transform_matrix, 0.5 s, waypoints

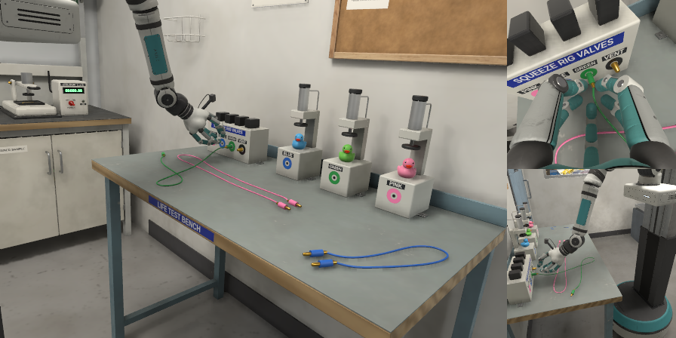R 778 78 94, 76 -26 -60, -64 -16 -75, 30, tips 0 -23 147, 22 -7 147, 14 18 146, -14 19 146, -22 -7 147. Base. Camera -247 -849 358, 78 57 -27, 60 -79 7
matrix: -0.099 -0.642 0.761 0.778 -0.953 -0.159 -0.259 0.078 0.287 -0.750 -0.595 0.094; gripper: 0.030; thumb: 0.000 -0.023 0.147; index: 0.022 -0.007 0.147; middle: 0.014 0.018 0.146; ring: -0.014 0.019 0.146; little: -0.022 -0.007 0.147
base: 0.000 0.000 0.000

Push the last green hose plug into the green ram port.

matrix: 0.409 -0.786 0.464 0.700 -0.878 -0.478 -0.036 0.128 0.250 -0.393 -0.885 0.106; middle: 0.014 0.018 0.147; ring: -0.014 0.018 0.146
